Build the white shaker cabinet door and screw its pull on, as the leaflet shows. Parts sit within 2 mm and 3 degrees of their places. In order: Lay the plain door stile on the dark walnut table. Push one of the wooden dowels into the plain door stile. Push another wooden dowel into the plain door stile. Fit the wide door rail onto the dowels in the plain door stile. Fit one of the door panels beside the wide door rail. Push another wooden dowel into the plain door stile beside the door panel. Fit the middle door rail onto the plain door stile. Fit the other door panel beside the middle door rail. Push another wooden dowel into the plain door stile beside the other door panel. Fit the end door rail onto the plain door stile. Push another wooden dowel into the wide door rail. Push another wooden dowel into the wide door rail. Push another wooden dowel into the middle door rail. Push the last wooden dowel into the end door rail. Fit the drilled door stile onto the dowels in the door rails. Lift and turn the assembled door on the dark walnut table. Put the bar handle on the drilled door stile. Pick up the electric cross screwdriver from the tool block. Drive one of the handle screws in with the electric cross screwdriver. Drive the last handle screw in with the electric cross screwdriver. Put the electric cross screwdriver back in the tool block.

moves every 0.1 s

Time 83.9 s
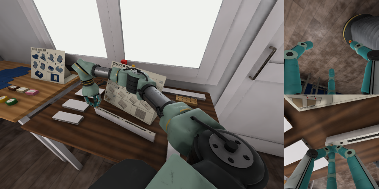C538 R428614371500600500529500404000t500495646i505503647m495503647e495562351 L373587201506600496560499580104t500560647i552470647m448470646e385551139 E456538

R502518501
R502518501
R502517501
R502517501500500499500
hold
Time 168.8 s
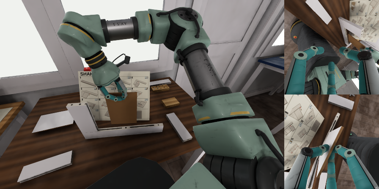C538 R479568331534594505506504400001t500485646i504501645m495502645e529511339 L397551267548582531482474595046t500531646i526485646m473484646e363544192 E467538

hold
hold
hold
R495501499
R488503498
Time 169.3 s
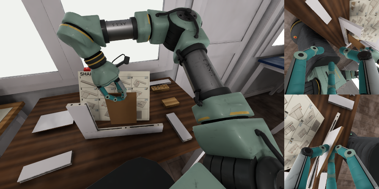C538 R478568331534594505506503400001t500485646i504501645m495502645e528511339 L396551268548582531482474595046t500531646i526485646m473484646e363544192 E467538

R478508498499499500500
R470511497
R465514496498499500500
R464514496498499500500
R470512496
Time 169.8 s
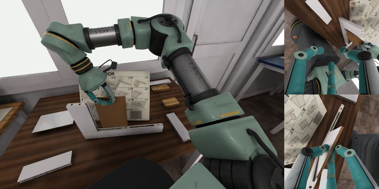C538 R466573330534594504507501400001t500485646i504501645m495502645e517514338 L396551267548582531482474595046t500531646i526485646m473484646e363544192 E467538

R478509497499499500500
R487505498
hold
hold
hold
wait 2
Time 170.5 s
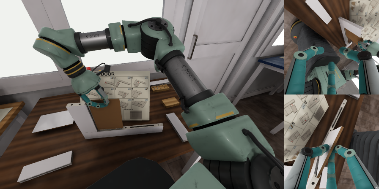C538 R461575329535594503508501400001t500485646i504501645m495502645e511517336 L397551268548582531482474595046t500531646i526485646m473484646e363544192 E467538

hold
R503498500
hold
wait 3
R501498498
R500498498
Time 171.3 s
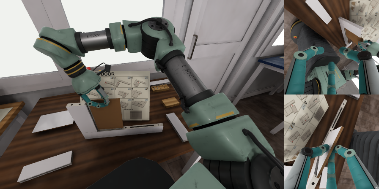C538 R461575329535594503508501400001t500485646i504501645m495502645e511516337 L397551268548582531482474595046t500531646i526485646m473484646e363544192 E467538

R499498497
hold
R499499498
R498499499
hold
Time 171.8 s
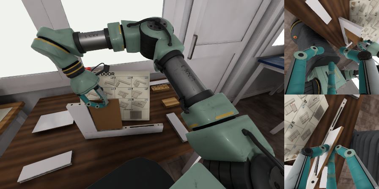C538 R460575329534594503508501400001t500485646i504501645m495502645e510516336 L397551268548582531482474595046t500531646i526485646m473484646e363544192 E467538

hold
R500498500
hold
R501498501
hold
R500499500
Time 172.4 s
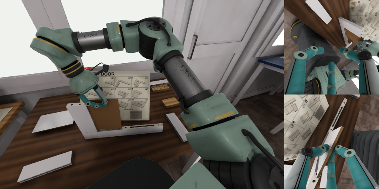C538 R460575329535594503508501400001t500485646i504501645m495502645e510516336 L397551268548582531482474595046t500531646i526485646m473484646e363544192 E467538

R499499499500500499500
R498498498
R498498498
R498497498500500499500
R498498499
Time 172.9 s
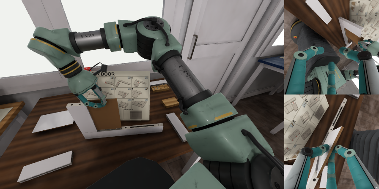C538 R459575329536593503508500400001t500485646i504501645m495502645e508516335 L397551268548582531482474595046t500531646i526485646m473484646e363544192 E467538

R499498499501500499500
hold
hold
R501498500500500500500
hold
